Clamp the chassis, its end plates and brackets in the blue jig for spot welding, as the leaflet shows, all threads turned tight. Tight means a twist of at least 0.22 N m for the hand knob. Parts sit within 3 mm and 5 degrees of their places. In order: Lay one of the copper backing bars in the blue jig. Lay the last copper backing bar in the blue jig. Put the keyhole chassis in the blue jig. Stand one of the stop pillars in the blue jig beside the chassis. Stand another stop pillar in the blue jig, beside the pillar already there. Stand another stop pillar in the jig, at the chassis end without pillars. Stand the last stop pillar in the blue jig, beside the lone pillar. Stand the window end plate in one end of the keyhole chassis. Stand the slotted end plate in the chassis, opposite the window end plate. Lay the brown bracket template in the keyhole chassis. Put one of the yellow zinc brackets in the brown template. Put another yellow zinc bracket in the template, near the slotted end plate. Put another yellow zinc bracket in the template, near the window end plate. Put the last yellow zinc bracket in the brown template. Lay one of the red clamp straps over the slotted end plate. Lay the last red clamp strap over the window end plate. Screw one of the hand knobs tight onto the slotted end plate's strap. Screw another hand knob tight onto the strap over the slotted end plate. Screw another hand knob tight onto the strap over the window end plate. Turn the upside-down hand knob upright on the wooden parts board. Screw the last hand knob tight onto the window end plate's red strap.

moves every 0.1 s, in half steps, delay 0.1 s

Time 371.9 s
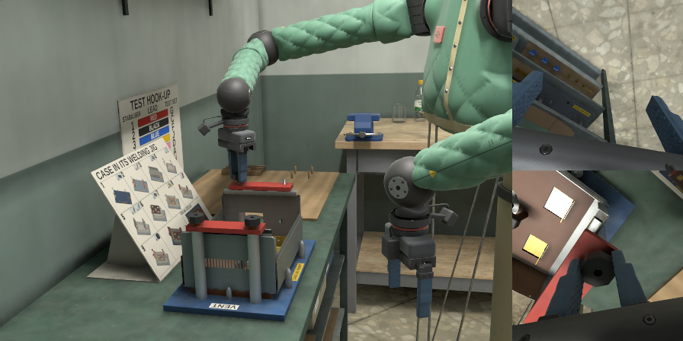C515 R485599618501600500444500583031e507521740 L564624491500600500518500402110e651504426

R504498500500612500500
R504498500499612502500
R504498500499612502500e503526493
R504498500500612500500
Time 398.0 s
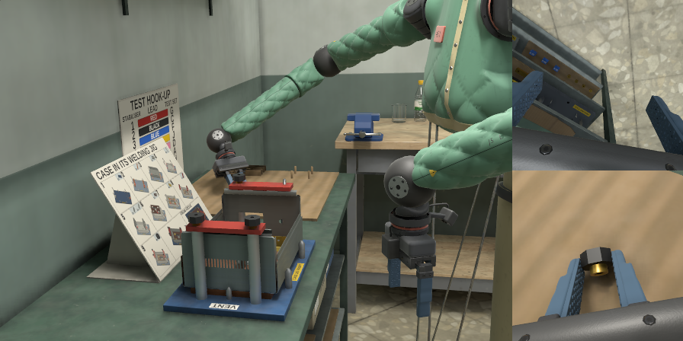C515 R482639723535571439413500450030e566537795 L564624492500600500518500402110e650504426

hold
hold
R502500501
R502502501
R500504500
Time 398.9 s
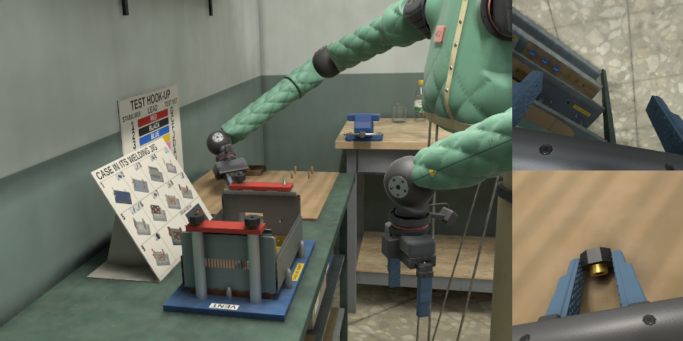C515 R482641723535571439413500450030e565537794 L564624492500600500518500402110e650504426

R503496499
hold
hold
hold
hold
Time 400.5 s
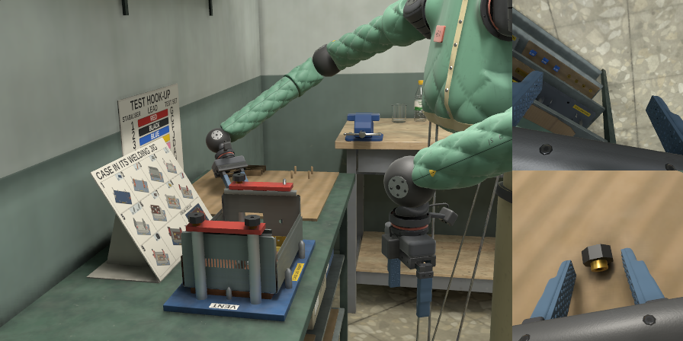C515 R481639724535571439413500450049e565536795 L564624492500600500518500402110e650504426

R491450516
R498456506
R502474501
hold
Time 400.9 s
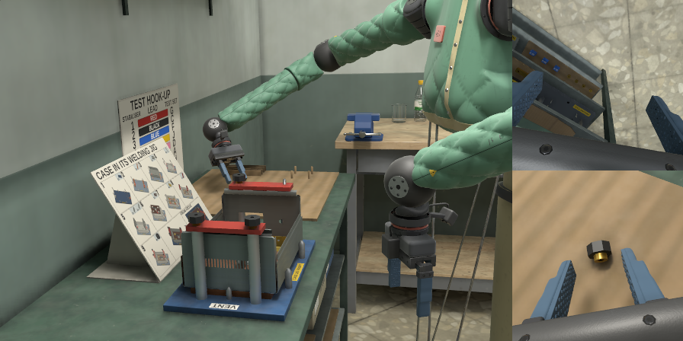C515 R478629729535571439413500450049e566532797 L564624492500600500518500402110e650504426

R503496499
hold
hold
R503498497507500505500
R504500495516500509500
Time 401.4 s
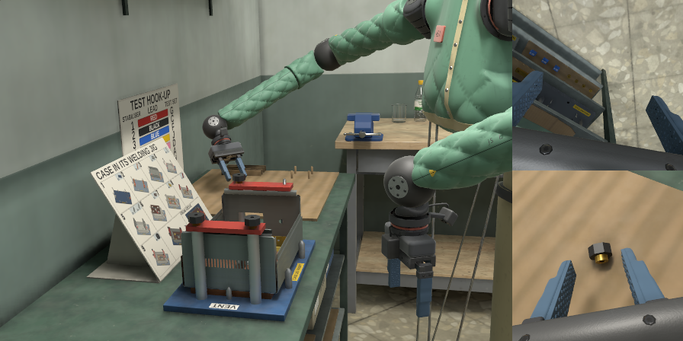C515 R478628729535571439413500450049e567531797 L564624492500600500518500402110e650504426

R505498493526500516500
R507498494534500521500 L503498499
R507498494541500526500
R505500493545500528500
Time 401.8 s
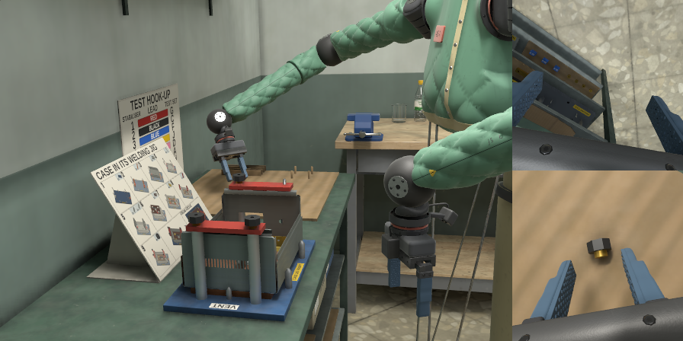C515 R479629728526586455413500450049e569527799 L564624492500600500518500402110e650504426

R505498493545500526500
R505496493545500526500
R505496493545500528500
R505494493546500529500e482502490
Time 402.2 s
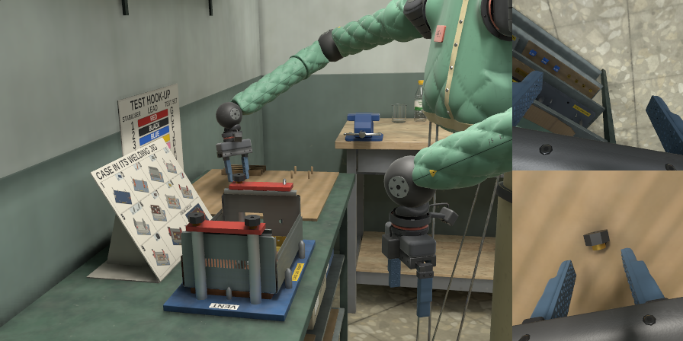C515 R480629726508599486413501451049e570524801 L564624492500600500518500402110e650504426

R504492495546500529500
R505492493546498529500
R507492494546498529500
R504490495546500529500
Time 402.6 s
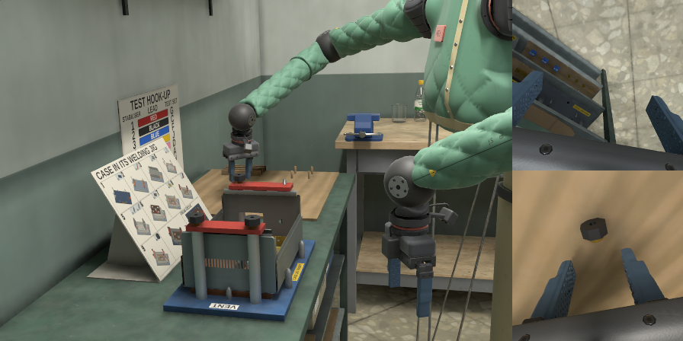C515 R480628725489598519413500450049e567524799 L564624492500600500518500402110e650504426

R504490495547500527500
R505494493545500526500
R505500493542500525500e459542463
R507510494538500523500e460542461
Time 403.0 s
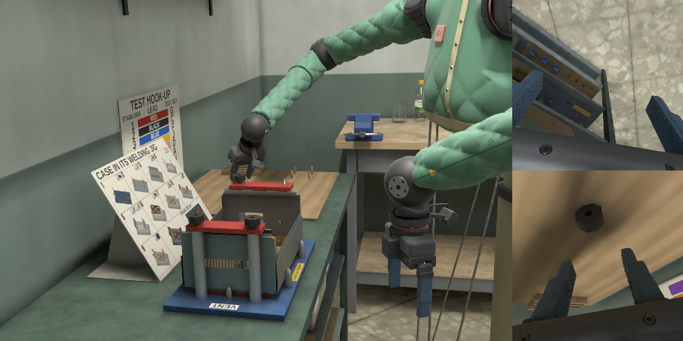C515 R481627723472582549413500450049e562531795 L564624492500600500518500402110e650504426

R505520498526500516500
R504530500512500507500
R504522502
hold
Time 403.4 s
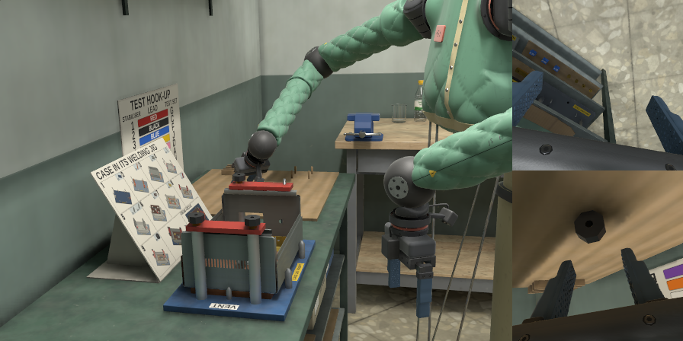C515 R481631723465571561413500450049e557538789 L564624491500600500518500402110e650504426

R503500503
hold
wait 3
R501498503
hold
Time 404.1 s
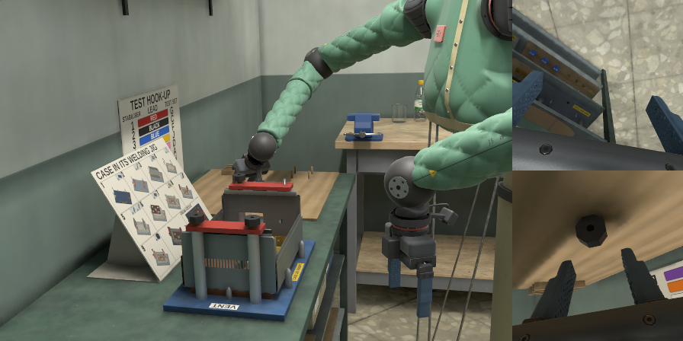C515 R481632723465571561413500450049e557538789 L564624491500600500518500402110e650504426

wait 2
R502510501
R502522501500502500500
R502530501
R502530501
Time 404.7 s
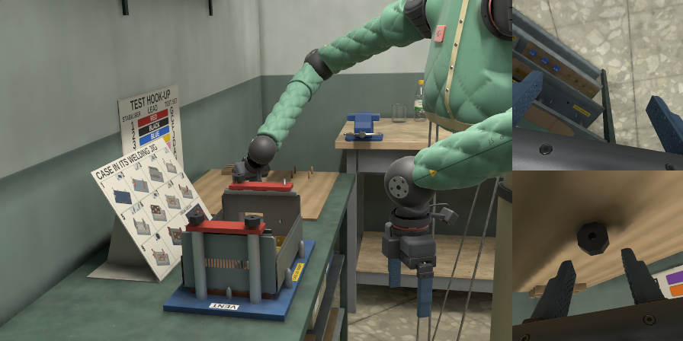C515 R481635723465571561413500451049e556540788 L564624491500600500518500402110e650504426

R502530501
R502524501
R502512501
hold
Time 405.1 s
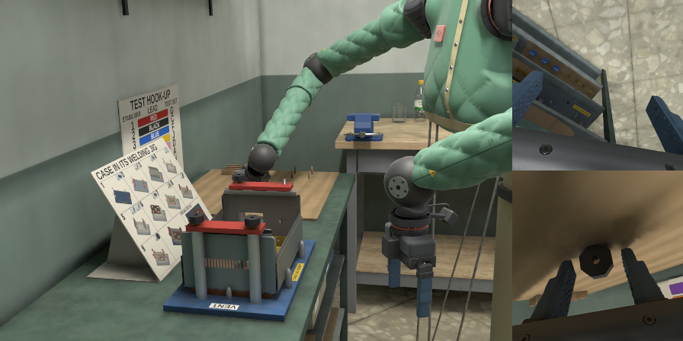C515 R481641723465571561413500451049e556543787 L564624491500600500518500402110e650504426

hold
R502498501500500500460
R502498501500500500460
R502498501500500500460
R501498503500500500490
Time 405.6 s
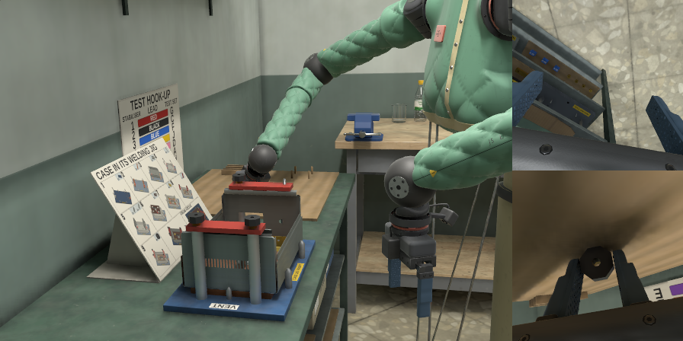C515 R481641723465571561413500451033e556543786 L564624491500600500518500402110e650504426

R501498503500500500490
R502498501500500500490
R502498501
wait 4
R502480501498500499500e493488501
R501464503493500497500
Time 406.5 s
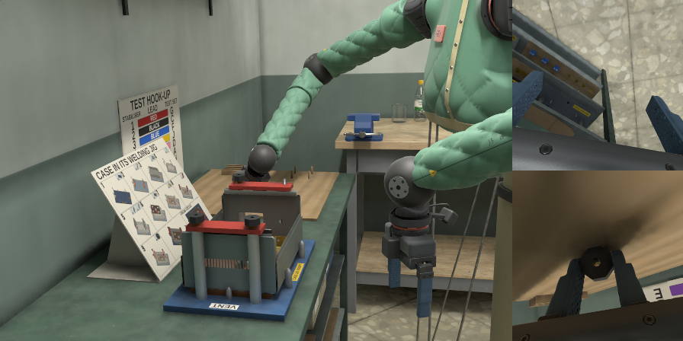C515 R481641723466571561413500451031e556543786 L564624491500600500518500402110e650504426

R501466503479500489500
R502480501468500479500
R503490503458500475500
R501494503455500474500
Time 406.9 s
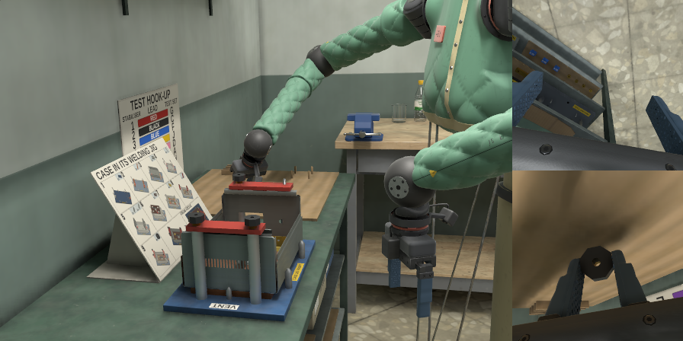C515 R481636723473583548413500451031e559537791 L564624491500600500518500402110e650504426

R501498503453500473500
R500498500452500470500
R503500499452500470500
R503498499451500472500e510480511
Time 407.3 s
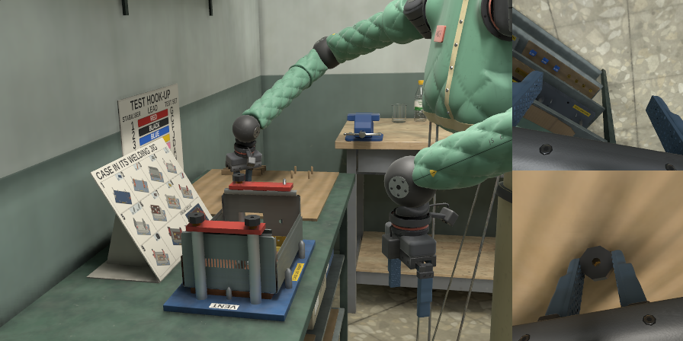C515 R481636723491598518413501451031e565530797 L564624492500600500518500402110e650504426

R503498499453500473500
R503496499453500473500
R503498499452500470500
R503498499452500470500
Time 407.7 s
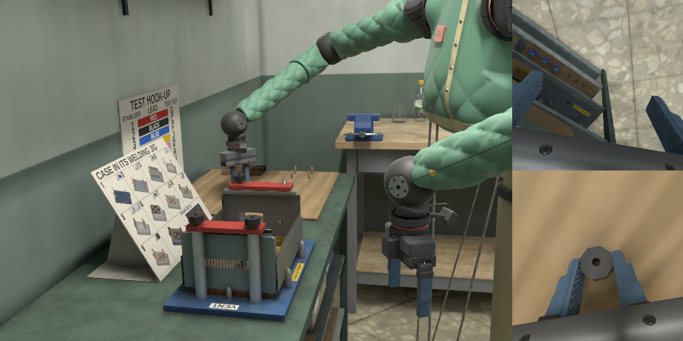C515 R482636723510598484413500451031e568526799 L564624492500600500518500402110e650504426

R503498499453500473500
R503500499453500473500
R500500500457500475500
R502506501460500476500
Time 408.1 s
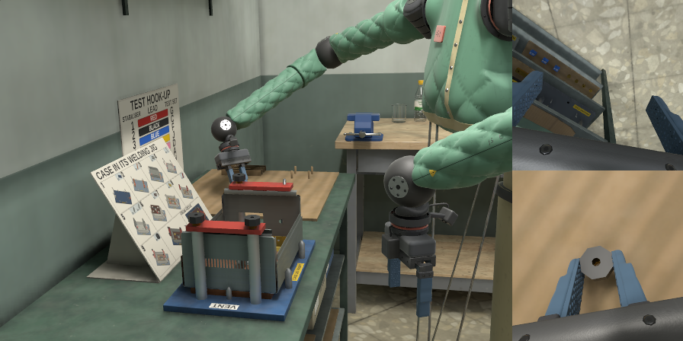C515 R482636723527584452413500450031e568529798 L564624492500600500518500402110e650504426

R503514499472500484500
R503522499486500492500
R504514500
R504504500498500499500
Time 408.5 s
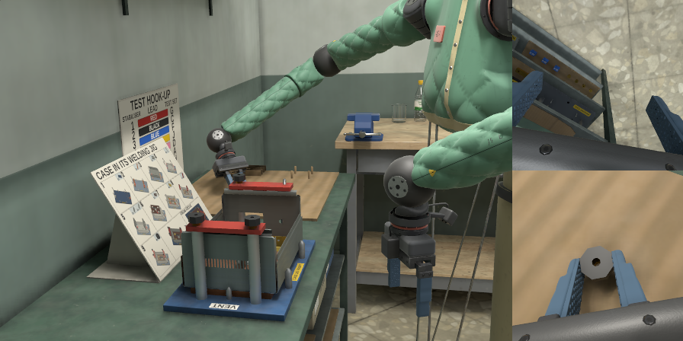C515 R481640723535571439413500450031e566536795 L564624492500600500518500402110e650504426

R502496501
hold
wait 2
R503496499
R503496497
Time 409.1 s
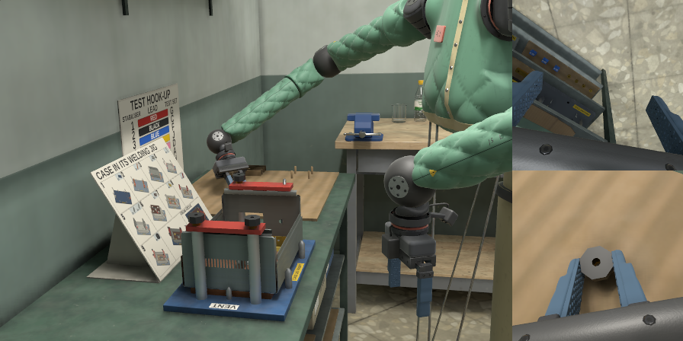C515 R482640723535570438413500450031e565537795 L564624492500600500518500402110e650504426

hold
hold
hold
R502498501
R502502501
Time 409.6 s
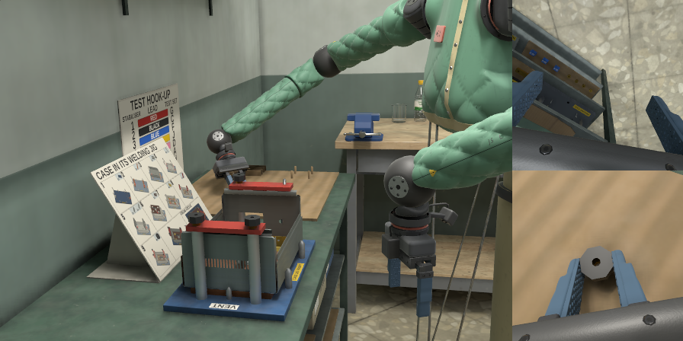C515 R482640722535571438413500450031e565537795 L564624492500600500518500402110e650504426

R501504498
R501506498e487506490
R503506499
R502504501
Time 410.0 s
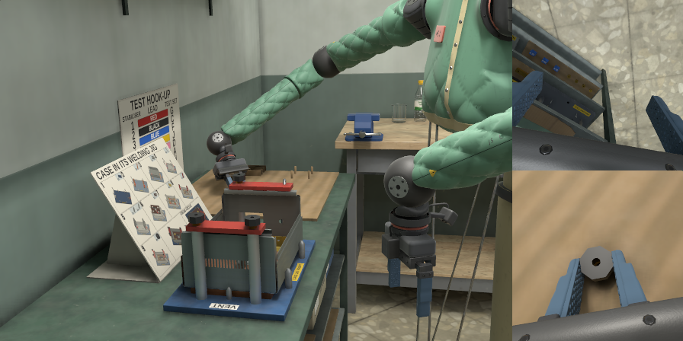C515 R481641722535571438413500450031e565538794 L564624492500600500518500402110e650504426

R504504500
R503496499
hold
hold
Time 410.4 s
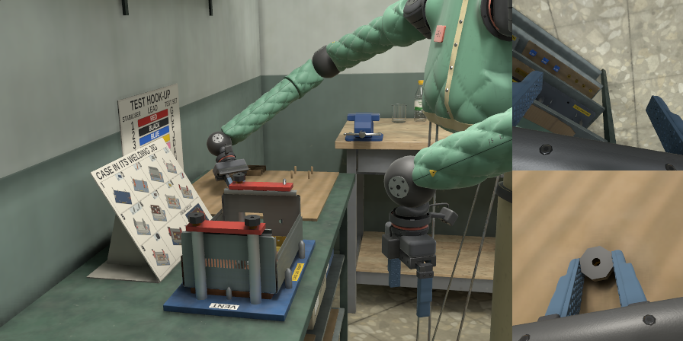C515 R482642722535571438413500450031e564538794 L564624492500600500518500402110e650504426

R502498501
hold
hold
R503496499500500500519
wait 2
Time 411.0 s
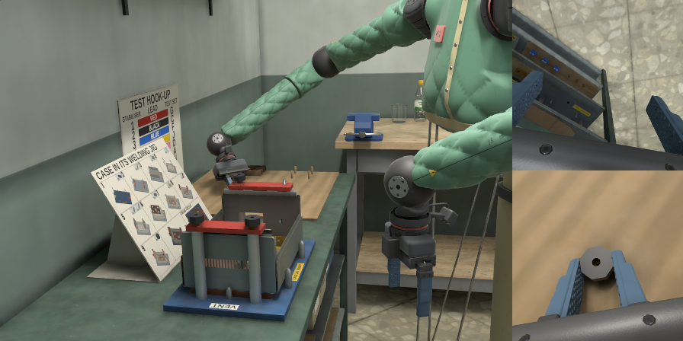C515 R482642722535570438413500450031e564538794 L564624492500600500518500402110e650504426

R502498501
hold
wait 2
R496484509
R491470520
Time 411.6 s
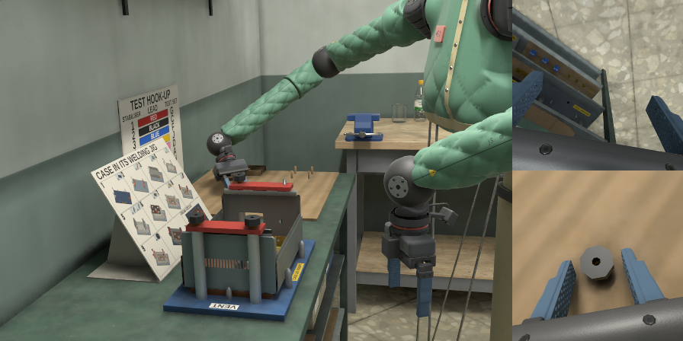C515 R481642722535570438413500450050e564538794 L564624492500600500518500402110e650504426

R485456529
R486450527
R490448518
R498456506
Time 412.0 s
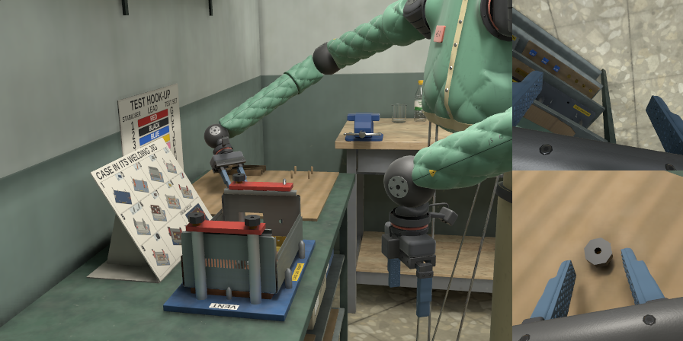C515 R479634728535571438413500451050e566534796 L564624492500600500518500402110e650504426

R502474501
hold
hold
hold
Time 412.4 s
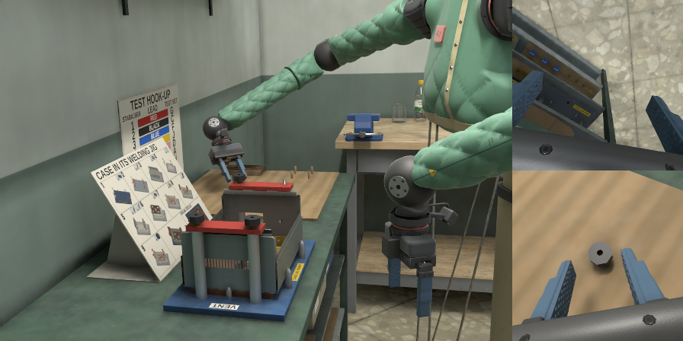C515 R478629728535571438413500450050e566532797 L564624492500600500518500402110e650504426

R504496500504490502500
R507496499507476505500
R510496498509460508500
R511498500512448512500
